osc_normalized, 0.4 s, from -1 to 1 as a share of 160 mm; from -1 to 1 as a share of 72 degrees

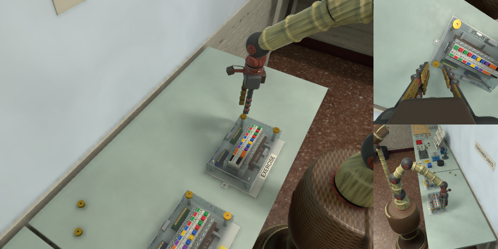R 465 -208 134, 0 -1 -100, -28 96 -1, 38. Base. Camera 394 687 975, 23 -63 -74, -94 -34 0

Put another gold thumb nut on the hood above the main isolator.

[0.000, 0.001, 0.000, 0.001, 0.000, 0.000, 0.43, 0.037, 0.302, 0.000]
